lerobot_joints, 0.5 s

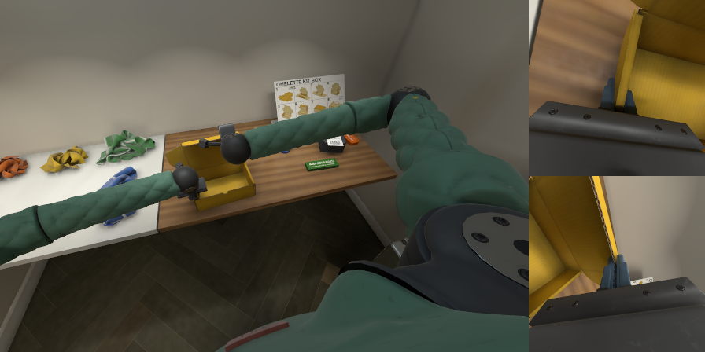R joints 77 54 -95 129 7 -81 4, 757 -210 259, 90 -11 -42, 42 -6 91, 2. L joints 69 26 -97 103 41 -72 79, 753 -41 25, 44 -6 -90, -14 -99 0, 9. Torso joints 858. Camera 135 -41 717, 60 -33 -73, -48 -88 0
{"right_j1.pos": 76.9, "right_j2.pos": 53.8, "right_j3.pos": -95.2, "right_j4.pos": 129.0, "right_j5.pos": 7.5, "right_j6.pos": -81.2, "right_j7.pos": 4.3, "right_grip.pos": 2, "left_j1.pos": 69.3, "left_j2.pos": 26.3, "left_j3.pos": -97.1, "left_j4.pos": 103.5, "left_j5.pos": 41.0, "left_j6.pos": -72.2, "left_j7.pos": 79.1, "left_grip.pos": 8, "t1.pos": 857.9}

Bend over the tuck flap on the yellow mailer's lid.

{"right_j1.pos": 72.1, "right_j2.pos": 52.4, "right_j3.pos": -99.8, "right_j4.pos": 127.8, "right_j5.pos": -17.2, "right_j6.pos": -85.0, "right_j7.pos": 10.7, "right_grip.pos": 24, "left_j1.pos": 69.2, "left_j2.pos": 26.5, "left_j3.pos": -97.3, "left_j4.pos": 103.9, "left_j5.pos": 39.2, "left_j6.pos": -71.9, "left_j7.pos": 79.8, "left_grip.pos": 24, "t1.pos": 857.8}
